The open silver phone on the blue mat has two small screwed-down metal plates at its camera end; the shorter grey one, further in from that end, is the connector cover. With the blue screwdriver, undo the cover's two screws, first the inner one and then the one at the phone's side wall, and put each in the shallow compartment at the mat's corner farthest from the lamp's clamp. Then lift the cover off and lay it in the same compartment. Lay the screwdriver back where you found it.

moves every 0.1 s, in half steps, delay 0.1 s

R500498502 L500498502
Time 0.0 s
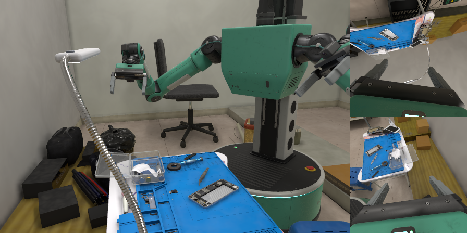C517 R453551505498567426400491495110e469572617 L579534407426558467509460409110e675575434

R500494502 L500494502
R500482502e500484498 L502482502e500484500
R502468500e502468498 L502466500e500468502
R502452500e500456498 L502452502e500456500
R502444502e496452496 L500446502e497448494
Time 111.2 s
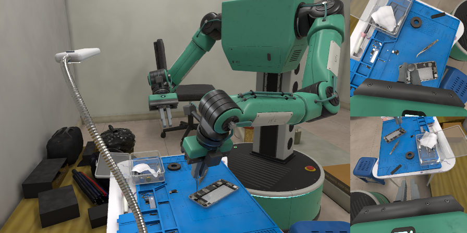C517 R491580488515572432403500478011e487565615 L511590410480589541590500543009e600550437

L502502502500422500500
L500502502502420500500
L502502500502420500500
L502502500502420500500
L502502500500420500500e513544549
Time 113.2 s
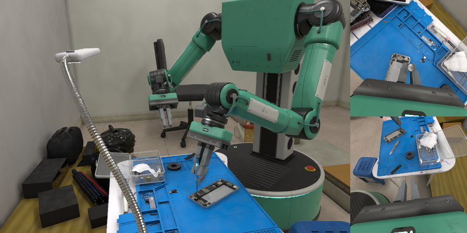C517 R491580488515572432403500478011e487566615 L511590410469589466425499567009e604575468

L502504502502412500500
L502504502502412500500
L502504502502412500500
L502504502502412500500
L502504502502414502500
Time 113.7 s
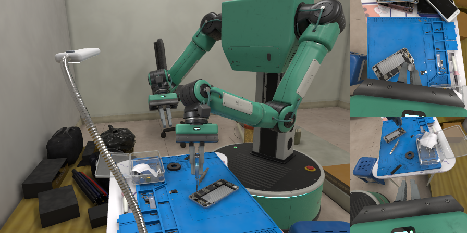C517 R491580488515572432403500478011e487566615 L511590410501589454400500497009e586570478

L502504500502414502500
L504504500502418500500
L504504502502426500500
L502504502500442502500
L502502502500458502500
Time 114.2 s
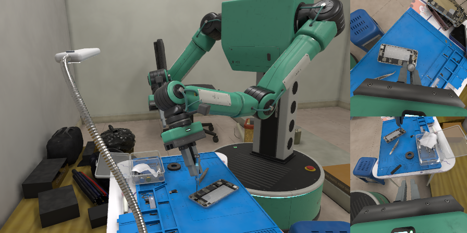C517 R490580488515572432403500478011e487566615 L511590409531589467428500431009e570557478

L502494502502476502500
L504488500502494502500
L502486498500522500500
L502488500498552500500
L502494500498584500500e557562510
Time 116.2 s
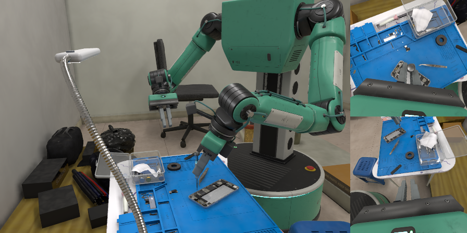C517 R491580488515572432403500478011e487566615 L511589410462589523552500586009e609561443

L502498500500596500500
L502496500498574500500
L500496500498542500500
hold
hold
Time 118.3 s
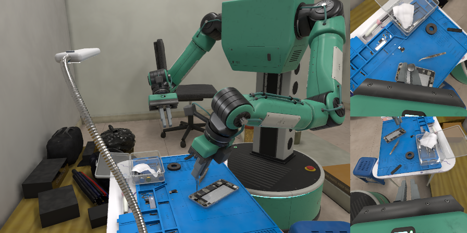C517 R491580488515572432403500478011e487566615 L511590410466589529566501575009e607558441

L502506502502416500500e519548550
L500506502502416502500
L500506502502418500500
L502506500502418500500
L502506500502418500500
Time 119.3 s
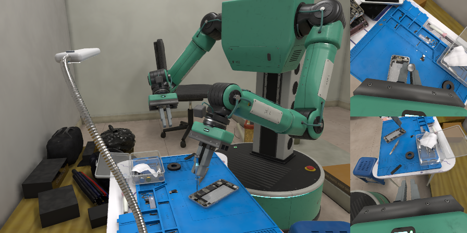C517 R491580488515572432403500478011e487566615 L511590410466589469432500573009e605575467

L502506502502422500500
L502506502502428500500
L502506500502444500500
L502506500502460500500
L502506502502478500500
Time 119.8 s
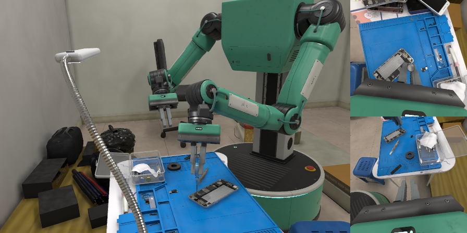C517 R491580488515572432403500478011e487566615 L511590410491589455402500519009e592573476

hold
hold
L504506500502498500500
hold
hold
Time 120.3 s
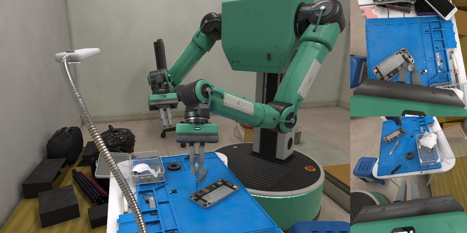C517 R491580488515572432403500478011e487565615 L511590410496589454400500509009e589572477

L502506500502486500500
L504506500502470500500
L504506500502452500500
L504506500502438502500
L502506502502426502500
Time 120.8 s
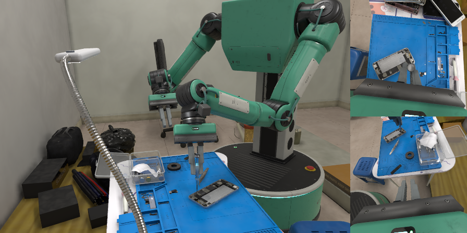C517 R491580488515572432403500478011e487566615 L511590410505589454401500489009e585569478

L502506502502420502500
L502506502502422502500
L502506502502428502500
L502506502502444502500
L502504502502460502500
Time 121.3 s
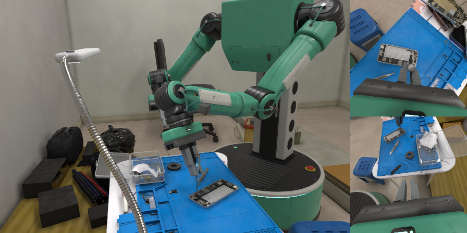C517 R491580488515572432403500478011e487566615 L511589409531589467428499430009e570557478

L502496502502478502500
L502488502502494500500
L502486500500522500500
L502488498498552500500
L504496498498584500500e558564512
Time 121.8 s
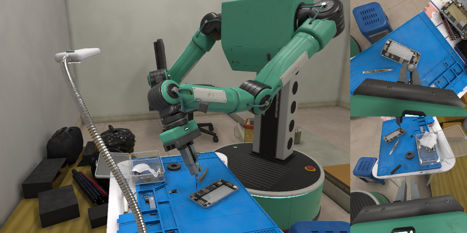C517 R490580488515572432403500478011e487566615 L511588410535589472437500422009e567553477

L502496498498604500500
L502498500498614498500
L500498502498616498500e591558483
L500500500500618498500
L502500500500618498500
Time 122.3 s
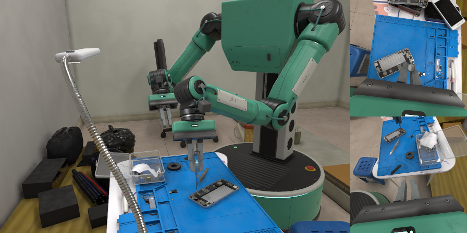C517 R491580488515572432403500478011e487566615 L511587410500589454400500500009e586570478

L502500500500618500500
L502500500500618500500
L502500498500618500500
L502500498500618500500
L502498498500618500500
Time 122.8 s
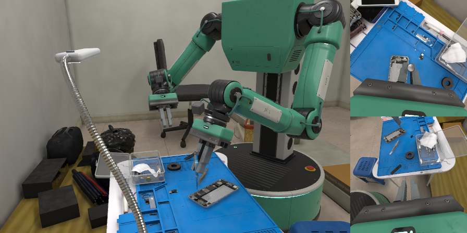C517 R491580488515572432403500478011e487566615 L511588410461589478451501587009e607574464

L500496498500616500500
L502498498500616500500
L502498500500618498500
L502498498498618500500
L502496500498614500500
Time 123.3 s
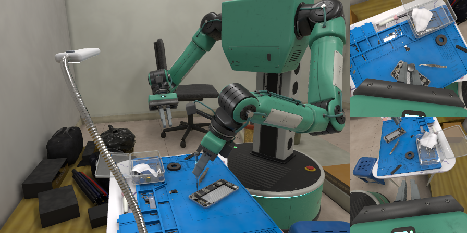C517 R491580488515572432403500478011e487566615 L511589410462589523552500585009e609561444

L504498500498596500500
L502496500498572500500
L502498500500540500500
L502498500500516500500
hold
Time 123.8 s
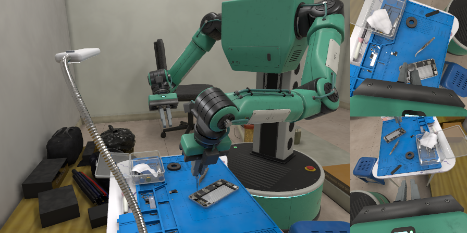C517 R491580488515572432403500478011e487566615 L511589410487589543596500529009e597545435

hold
L500500502
L500502502
L500504502
L502506500
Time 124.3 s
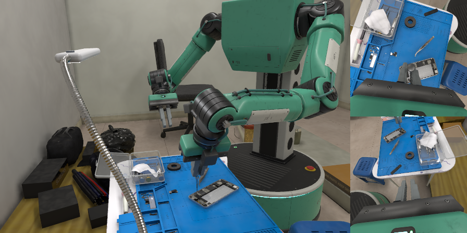C517 R491580488515572432403500478011e487566615 L511589410488589544597500526009e596545435

L502506502
L502506502500498500500
L502508502500486500500
L502506502500470500500
L502506502500450500500
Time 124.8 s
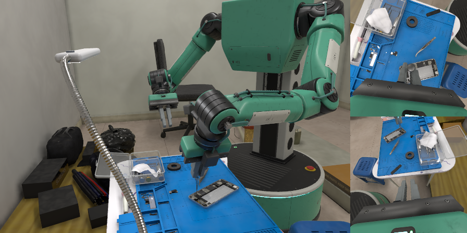C517 R491580488515572432403500478011e487565615 L511590410485589543595500532009e597546436

L502508502500436500500e539554526
L502508502500424500500
L502508502502418500500
L502508502502414500500
L502508502504412500500
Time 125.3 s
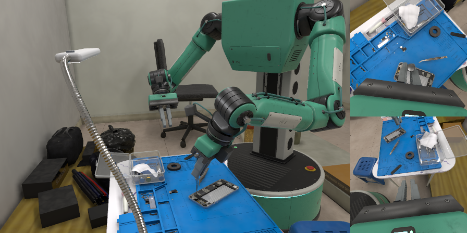C517 R491580488515572432403500478011e487565615 L511590410462589526558501581009e608559442

L502508502504414500500
L502508502502414500500
L500508502502414498500e494540559
L502508502504412500500
L502508502504412500500
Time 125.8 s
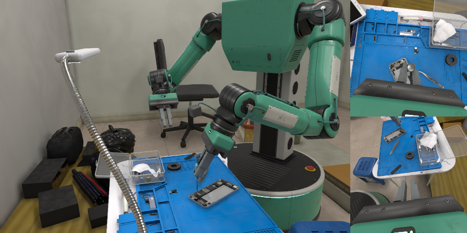C517 R491580488515572432403500478011e487566615 L511590410454589496493501600009e612571454

L502508502502414500500
L502508500502414500500
L502508500502414500500
L502508502504412500500
L502508502504412500500
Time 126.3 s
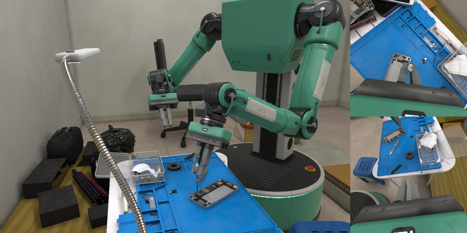C517 R491580488515572432403500478011e487566615 L511590410469589466426500567009e603576469

L502508502502412500500
L502508502502414500500
L502508502502414502500
L504508502504414502500
L504508502504414502500
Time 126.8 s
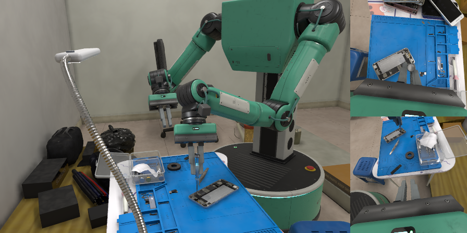C517 R491580488515572432403500478011e487566615 L511590410505589454401499489009e586570478

L502508502502414502500
L502508502502418500500
L502508502502426502500
L504508502502442502500
L504508502502458502500
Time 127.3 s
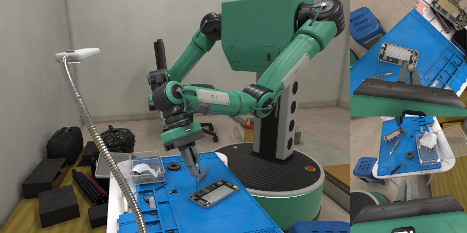C517 R491580488515572432403500478011e487566615 L511589409533589468432499427009e570557478

L502508502502476502500
hold
hold
hold
L504498502
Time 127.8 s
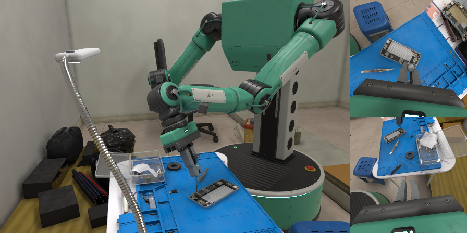C517 R491580488515572432403500478011e487566615 L511589409537589473443499418009e566552476

L504488502502504502500
L502486500500526500500
L502486498498552500500e533538505
L502496498500582500500e557560508
L502498498500604500500
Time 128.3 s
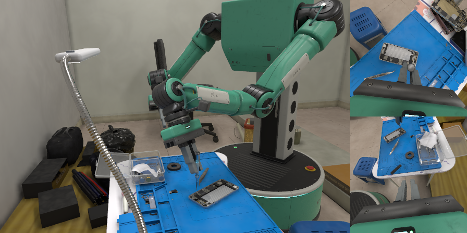C517 R490580488515572432403500478011e487566615 L511587409529589465424499435009e569556478

L502500500498616498500
L502498500498618498500e591560484
L500500500498616498500
L500500500500616500500
L500500500500618500500e585518443
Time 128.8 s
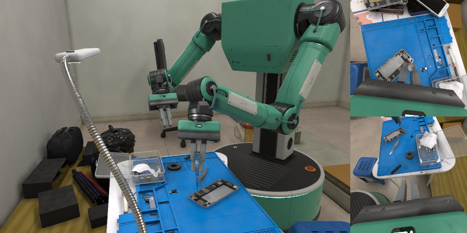C517 R491580488515572432403500478011e487566615 L511588410486589457405500531009e591573476

L502498500500618500500
L502498500500618500500
L500498500500618500500
L502500498500618500500
L502498498500618500500
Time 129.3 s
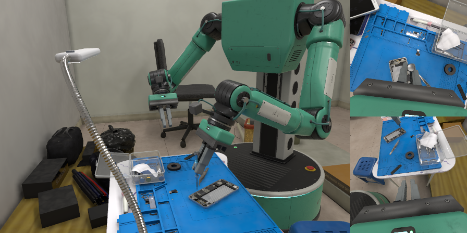C517 R491580488515572432403500478011e487565615 L511588410456589491481500598009e610573459

L502498498500618500500e486442427
L502496498498618498500
L502498500498618498500
L502498500498614500500
L502498500500596500500
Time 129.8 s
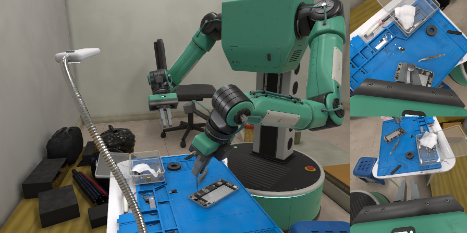C517 R491580488515572432403500478011e487566615 L511589410471589534576500565009e606558441

L502496500498572500500
L502496500498540500500
hold
hold
hold
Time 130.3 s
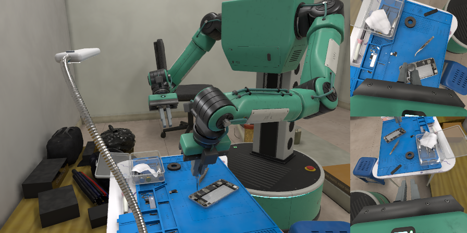C517 R491580488515572432403500478011e487566615 L511589410488589543596500526009e596546436

L500502502500500500500
L500504502
L500504502
L502504500
L502506502
L502506502500498500500
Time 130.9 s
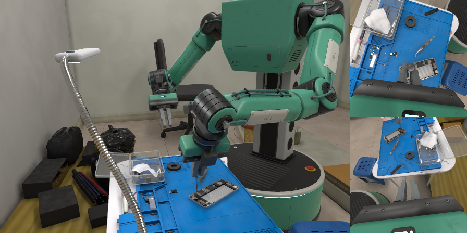C517 R491580488515572432403500478011e487566615 L511590410488589543597500526009e596546436

L502508502500486500500
L502508502500470500500
L502508502500450500500
L502508500500436500500
L502508502502424500500
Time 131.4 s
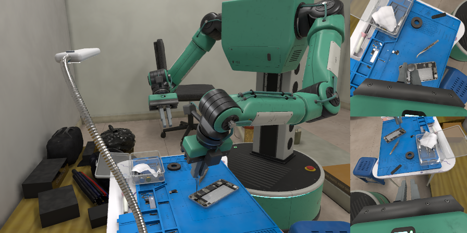C517 R491580488515572432403500478011e487566615 L511590410480589540590501545009e600550437

L502508502502418500500
L502508502502414500500e537558546
L502508500502412500500e527556551
L502508502502412500500e518550552
L502508502502414500500e510544553
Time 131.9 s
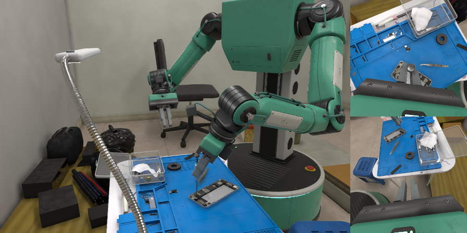C517 R491580488515572432403500478011e487565615 L511590410458589516538501593009e611565447

L502508502502414500500e498536557
L502508500504414500500e486532558
L502508500504414500500
L502508502502412500500
L502508502502412500500
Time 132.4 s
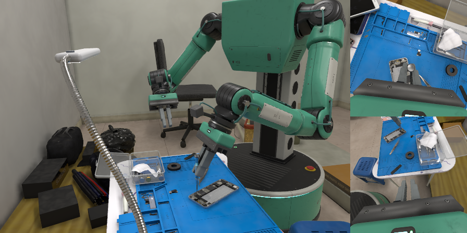C517 R491580488515572432403500478011e487566615 L511590410457589483463500593009e610574461

L502508502502414500500
L504508500504414500500
L504508500504412500500
L504508500502412500500
L502508502502414500500
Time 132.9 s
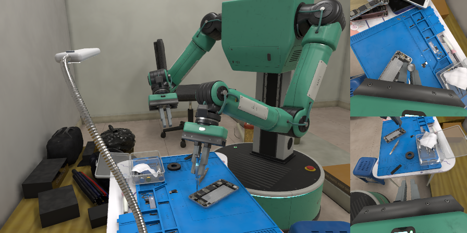C517 R491580488515572432403500478011e487566615 L511590409481589458409500541009e597575474

L502508502502414500500
L504508502504412502500
L504508502504412502500
L504508502502414502500
L502508502502420502500
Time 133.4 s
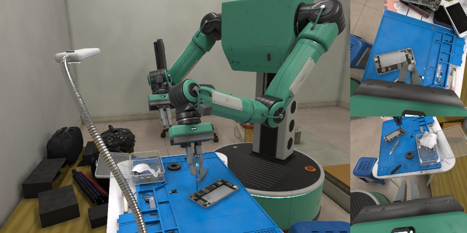C517 R491580488515572432403500478011e487566615 L511589409515589457406499466009e579565480

L504508502502428502500
L504508502502442502500
L504508504502458502500
L502508502502476502500
hold
